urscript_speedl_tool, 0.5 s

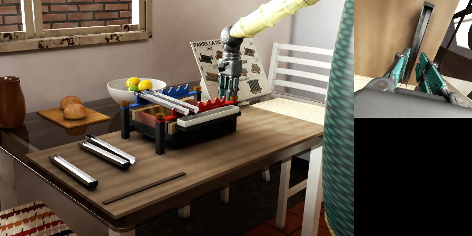R 206 424 1645, -2 100 -1, -65 0 76, 26. Base. Camera 515, 0 30 95, 100 -2 0

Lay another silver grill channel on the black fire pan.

speedl(in_tool([0.000, 0.000, 0.048, 0.00, 0.00, 0.00]), a=5)
rq_move(178)
set_base([0.000, 0.000, 0.000])
